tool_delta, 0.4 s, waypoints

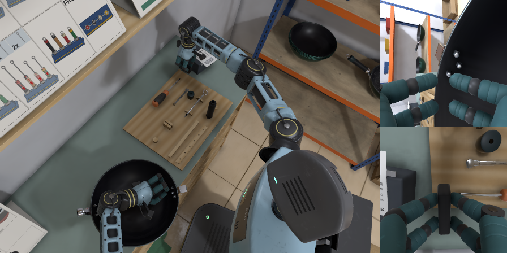R 65 989 835, 0 100 0, -57 0 -82, 9, tips 19 -12 130, 19 13 131, -19 13 131, -19 -12 130. L 2 993 266, 82 42 40, -29 89 -34, 12, tips 19 14 109, 19 -14 109, -19 -14 110, -19 14 109. Base. Camera 1090, 8 88 46, 100 -9 0

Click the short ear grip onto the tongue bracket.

R553638489457518488491t500530481i500455461m500455462r500542464 L500500500500500500499t500500500i500500500m500499500r500500500 B500500500
